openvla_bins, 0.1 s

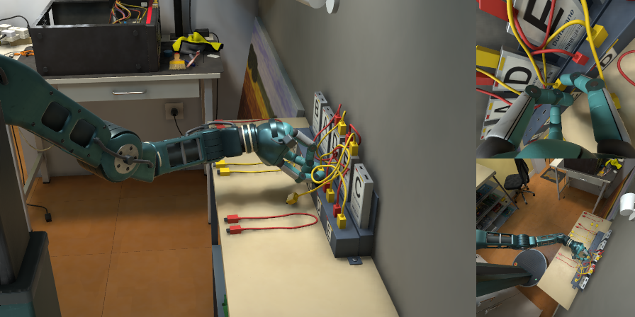R 173 18 1251, 86 43 29, -51 78 36, 21, tips 0 22 124, 16 9 151, -14 8 150. Base. Camera 688, 0 -88 -48

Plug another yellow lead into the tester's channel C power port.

128 128 128 128 128 128 11 128 128 128 128 128 128 128 128 128 128 128 128
